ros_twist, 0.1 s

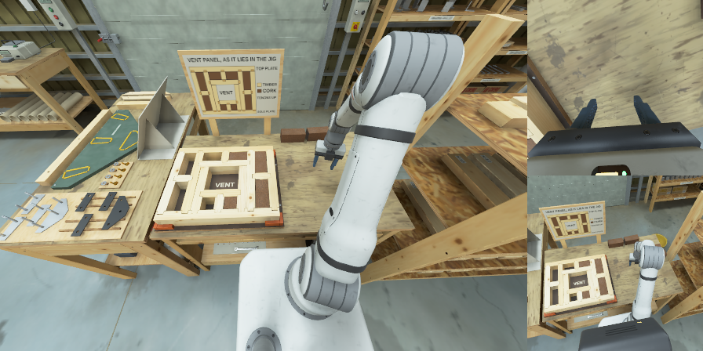R 514 -141 121, 0 1 -100, -27 -96 -1, 67. Base. Head -2 52. Camera -1 147 718, 62 -2 -79, -4 -100 0

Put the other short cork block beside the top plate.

twist: {linear: {x: 0.077, y: -0.223, z: 0.001}, angular: {x: 0.02, y: 0.01, z: -0.98}}
gripper: {position: 0.067}
cmd_vel: {linear: {x: 0.000, y: 0.000}, angular: {z: 0.00}}
head: {pan: 0.00, tilt: 0.00}
